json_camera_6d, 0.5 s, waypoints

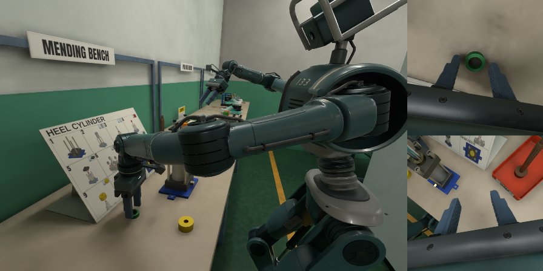R 7 -164 933, -58 81 -9, -52 -28 81, 49. L -216 223 602, -4 96 28, -9 28 -96, 47. Base. Camera 430, 5 -95 -30
{"right": {"position": [0.007, -0.164, 0.933], "rotation": [-0.628, -0.519, -0.579, -0.516, -0.279, 0.810], "gripper": 0.049}, "left": {"position": [-0.216, 0.223, 0.602], "rotation": [0.995, 0.068, -0.078, -0.094, 0.278, -0.956], "gripper": 0.047}, "base": [0.000, 0.000, 0.000]}

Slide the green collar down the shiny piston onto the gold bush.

{"right": {"position": [0.007, -0.164, 0.933], "rotation": [-0.628, -0.519, -0.579, -0.516, -0.279, 0.810], "gripper": 0.049}, "left": {"position": [-0.217, 0.236, 0.606], "rotation": [0.995, 0.069, -0.076, -0.093, 0.279, -0.956], "gripper": 0.047}, "base": [0.000, 0.000, 0.000]}
